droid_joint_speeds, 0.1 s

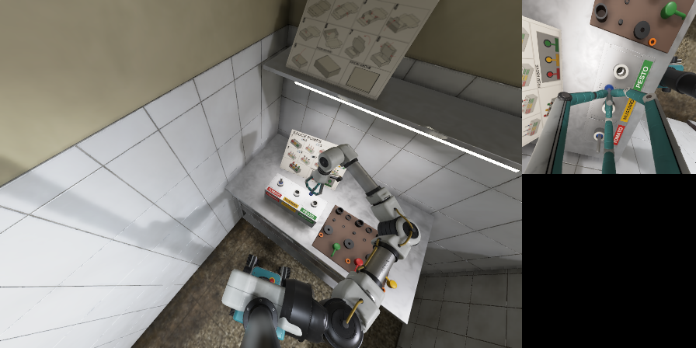R joints 85 36 -75 86 -96 102 81, 558 -123 222, 0 0 -100, -85 53 0, 6, tips 0 -9 199, 8 5 200, -9 5 199. Torso joints 432. Base. Camera 50 13 1094, 51 17 -85, 31 -95 -1

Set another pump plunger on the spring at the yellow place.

[-0.01, -0.40, -0.04, -0.20, -0.06, -0.04, 0.19, 0.98, 0.000, 0.000, 0.000, 0.000, 0.000, 0.000, 0.000, 0.000, 0.000, 0.000, 0.000, 0.000, 0.00]
